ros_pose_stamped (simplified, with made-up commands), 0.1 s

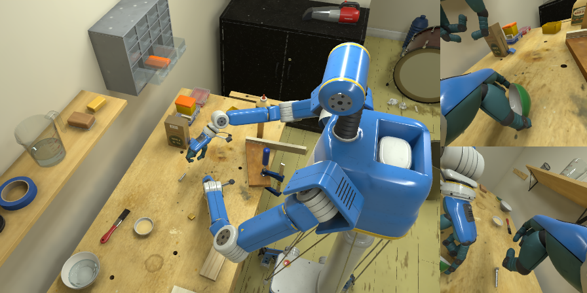R 624 -76 176, 17 26 -95, 52 79 31, 10, tips 18 29 106, 18 65 108, 6 43 74. L 516 -42 49, -20 -27 -94, -82 57 1, 51, tips 16 -1 124, 15 -90 125, 7 -45 63. Base. Camera 147 856 1436, 24 -62 -75, -94 -33 -2
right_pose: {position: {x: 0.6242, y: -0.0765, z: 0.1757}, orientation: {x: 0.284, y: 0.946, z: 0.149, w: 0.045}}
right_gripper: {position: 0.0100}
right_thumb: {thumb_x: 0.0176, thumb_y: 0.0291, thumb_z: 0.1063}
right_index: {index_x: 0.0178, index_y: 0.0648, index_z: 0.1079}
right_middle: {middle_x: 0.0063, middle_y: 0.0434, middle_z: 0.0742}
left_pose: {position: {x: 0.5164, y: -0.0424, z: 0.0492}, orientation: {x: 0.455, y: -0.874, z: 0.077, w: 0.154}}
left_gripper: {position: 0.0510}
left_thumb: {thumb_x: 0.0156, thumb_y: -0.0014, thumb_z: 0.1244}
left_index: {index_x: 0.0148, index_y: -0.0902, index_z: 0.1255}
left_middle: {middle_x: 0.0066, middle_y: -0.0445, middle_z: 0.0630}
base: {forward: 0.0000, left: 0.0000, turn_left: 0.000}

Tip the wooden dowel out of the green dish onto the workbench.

right_pose: {position: {x: 0.6239, y: -0.0763, z: 0.1759}, orientation: {x: 0.285, y: 0.946, z: 0.149, w: 0.045}}
right_thumb: {thumb_x: 0.0173, thumb_y: 0.0296, thumb_z: 0.1058}
right_index: {index_x: 0.0174, index_y: 0.0650, index_z: 0.1073}
right_middle: {middle_x: 0.0063, middle_y: 0.0434, middle_z: 0.0739}
left_pose: {position: {x: 0.5052, y: -0.0323, z: 0.0482}, orientation: {x: 0.463, y: -0.882, z: 0.036, w: 0.079}}
left_gripper: {position: 0.0357}
left_thumb: {thumb_x: 0.0165, thumb_y: -0.0165, thumb_z: 0.1249}
left_index: {index_x: 0.0155, index_y: -0.0755, index_z: 0.1257}
left_middle: {middle_x: 0.0066, middle_y: -0.0440, middle_z: 0.0636}
base: {forward: 0.0000, left: 0.0003, turn_left: 0.000}
